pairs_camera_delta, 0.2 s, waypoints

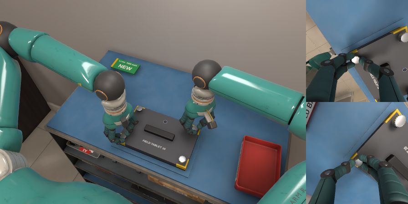R 137 80 753, 3 62 78, -94 28 -19, 8, tips 0 -12 145, 12 12 146, -12 15 146. L -92 103 745, 4 60 80, 81 -49 32, 8, tips 0 13 145, 12 -14 146, -12 -12 146. Base. Camera 700, -4 -61 -79

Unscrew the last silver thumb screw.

R: position x=-2 y=-4 z=+2 rotation rx=-0.9 ry=-17.9 rz=-22.8 grip=-8 thumb thumb_x=+0 thumb_y=+15 thumb_z=-7 index index_x=+0 index_y=-11 index_z=-4 middle middle_x=+0 middle_y=-10 middle_z=-3 | L: position x=-2 y=-1 z=+1 rotation rx=-1.3 ry=-17.7 rz=-23.0 grip=-8 thumb thumb_x=+0 thumb_y=-14 thumb_z=-6 index index_x=+0 index_y=+10 index_z=-3 middle middle_x=+0 middle_y=+10 middle_z=-5 | base forward=+0 left=+0 turn_left=+0.0
